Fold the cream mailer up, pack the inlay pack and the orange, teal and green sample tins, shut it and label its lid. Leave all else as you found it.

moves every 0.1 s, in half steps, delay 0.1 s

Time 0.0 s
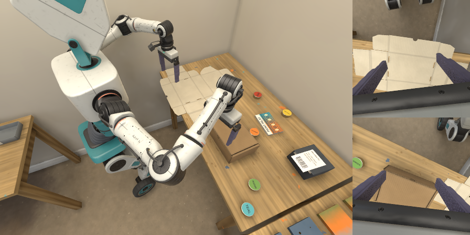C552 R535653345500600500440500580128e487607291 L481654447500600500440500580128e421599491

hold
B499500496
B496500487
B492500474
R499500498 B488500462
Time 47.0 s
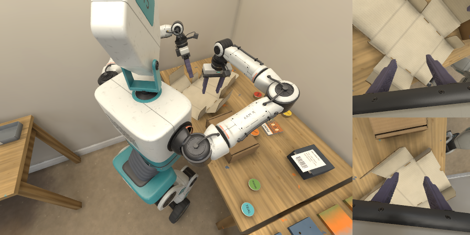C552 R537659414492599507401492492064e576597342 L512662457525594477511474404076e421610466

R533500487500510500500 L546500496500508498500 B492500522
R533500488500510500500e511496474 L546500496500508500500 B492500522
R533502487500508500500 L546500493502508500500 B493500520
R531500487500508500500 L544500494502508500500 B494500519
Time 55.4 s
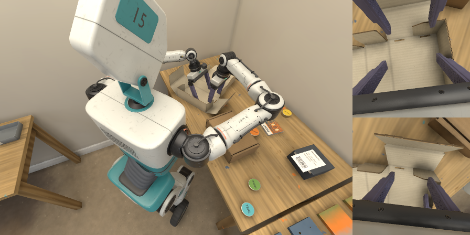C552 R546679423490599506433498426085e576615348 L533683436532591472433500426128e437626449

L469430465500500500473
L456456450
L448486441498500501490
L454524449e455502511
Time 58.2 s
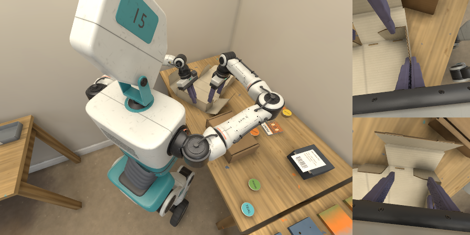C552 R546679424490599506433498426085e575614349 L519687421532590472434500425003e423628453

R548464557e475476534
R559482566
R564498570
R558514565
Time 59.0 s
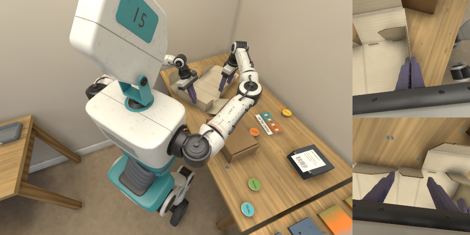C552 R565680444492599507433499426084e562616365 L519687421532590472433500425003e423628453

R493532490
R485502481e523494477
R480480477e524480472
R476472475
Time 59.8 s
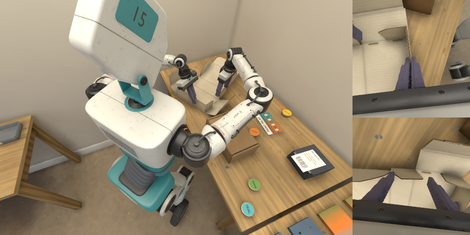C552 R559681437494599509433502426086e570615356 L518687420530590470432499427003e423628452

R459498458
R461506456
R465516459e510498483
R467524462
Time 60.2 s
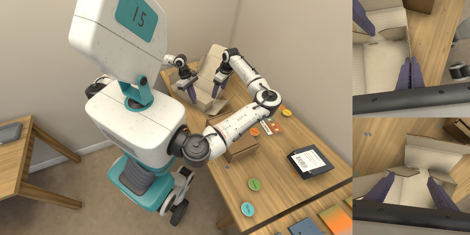C552 R551677428494599510433504426085e575613349 L518687420531590470432499427003e423628452

R469528465
R473530467
R483530475
R492526484
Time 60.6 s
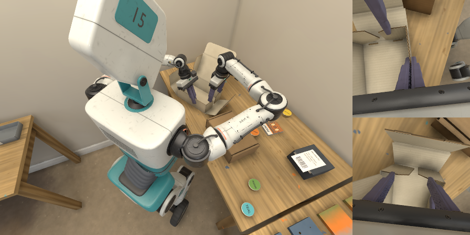C552 R546678423495599511433505426085e577613346 L518687420531590470432499427003e423628452

R494524487
hold
hold
hold
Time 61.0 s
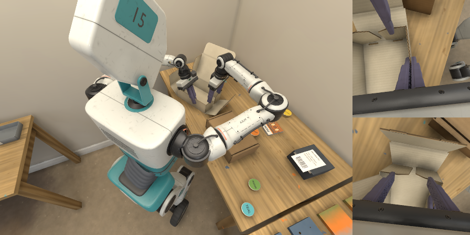C552 R545678423495599511433505426084e577613345 L518687420531590470432499427003e423628453

L504508507502496499526
hold
hold
hold
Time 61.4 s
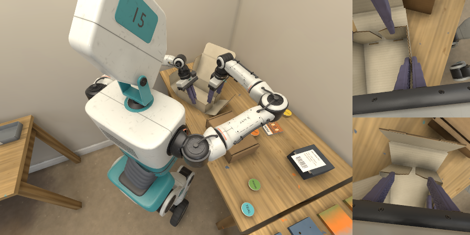C552 R545678422494599511433504426085e577613345 L518688421531591471432500426028e423628453

R497524492
hold
hold
hold
L500478500
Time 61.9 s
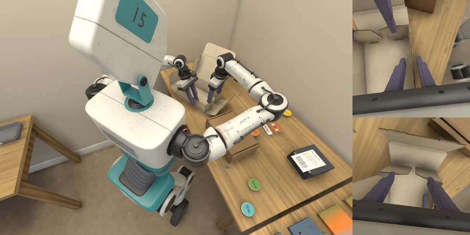C552 R545678422494599511433504426085e577613345 L518688421532590472433500426029e423628453

L500438500
L489416512506510501506
L470414530518526498500
L454422546528542495514
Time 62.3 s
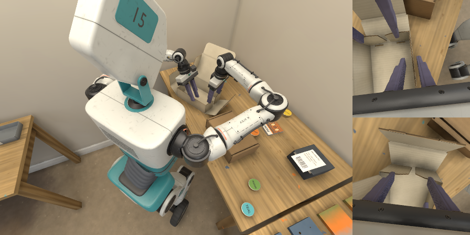C552 R545678422494599510433504426085e577613346 L516674423531591473429504430029e421620453

L444432557534552496500
L441442566537556497508
L440452572537558494500
L440462579537558494505
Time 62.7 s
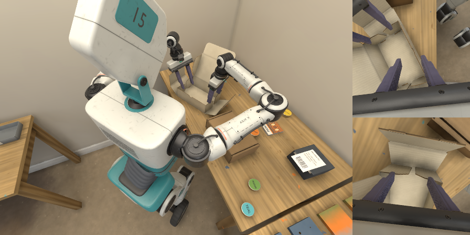C552 R545678422494599510433504426085e577613346 L504659436527595487408522466051e411612454

L442472590537558494500
L445484600535560495504
L445496612534560496500e438506494
L446506616535560495504e436508490
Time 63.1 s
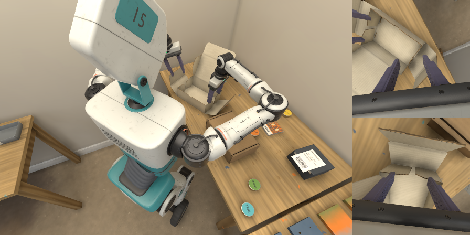C552 R545678422494599510433504426085e577613346 L490653456530595501406529517060e397613453

L447510615535560495500
L455530601531552496500
L463558578522538497500
L473578552513522498500
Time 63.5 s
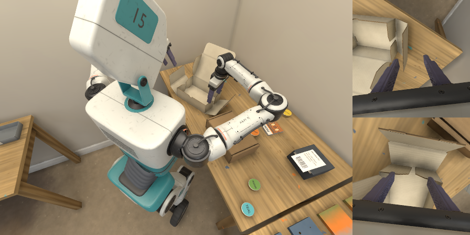C552 R545678422494599510433504426085e577613346 L479658480536593510423524559064e385618450

L486582526506510498500
L496564508503502501503
L499530503
hold
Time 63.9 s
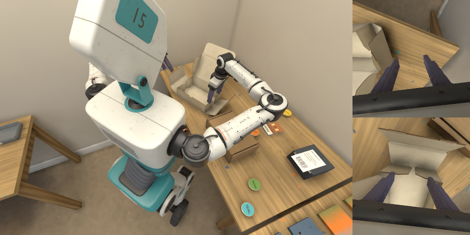C552 R545678422494599510433504426085e577613346 L476673485538592512428521565064e382623449

hold
hold
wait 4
L502502503
hold
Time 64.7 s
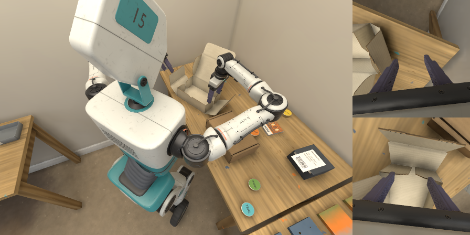C552 R545678422494599510433504426085e577613346 L476673485538592512427521565067e382623450

hold
hold
L523512484491502490500
L544520468481502479500
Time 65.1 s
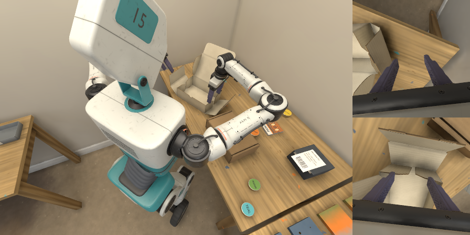C552 R545678422494599510433504426085e577613346 L478674483541591509429525565067e382624450

L548522460479500476500
L550520456478500474500
L554520454477500477500
L555520453482500481500
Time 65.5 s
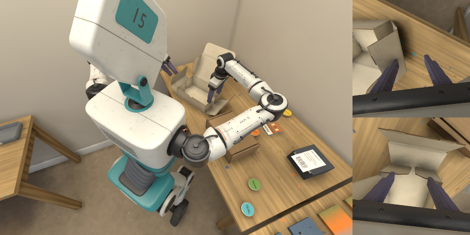C552 R545678422494599510433504426085e577613346 L489678474557582494435549559067e382630449

L550516456488500486500e511514502
L543512464494500492494e515506504
L540508470508496497500
L539502476523488502488
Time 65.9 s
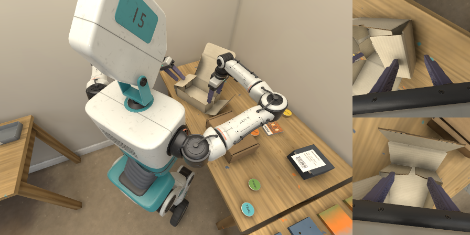C552 R545678422494599510433503426085e577613346 L499679465563577493439556556067e384632450

L538496481532486505500
L537498487535488505484
L531502496536490507500
L527506504536492507496
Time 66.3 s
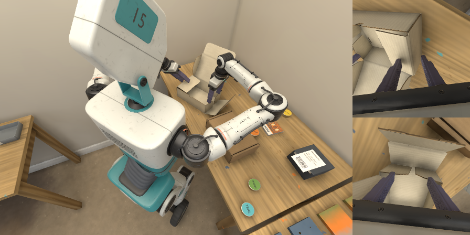C552 R545678422494599510433503426085e577613346 L506678461561577518432538562051e391629452

L523512513536492507500
L517522522536492507495
L516534528536494507500
L517542529536496507491
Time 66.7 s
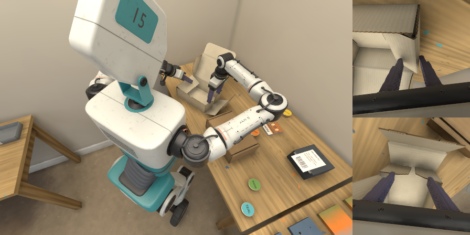C552 R545678422494599510433503426085e577613346 L510681464557572539428521566042e398631453

L516552530534496508500
L511556531532498508482
L499538527519500504500
L492522517506500501491
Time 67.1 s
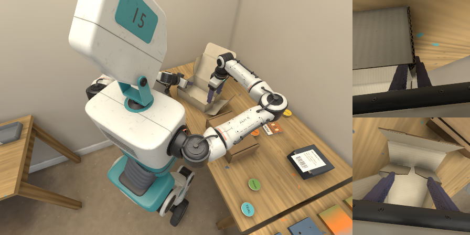C552 R544678422494599510433503426084e577613346 L513690469554563556427501569017e405638452

L490516514502496503492
L493514512501496504494
L493512512501494504495
hold
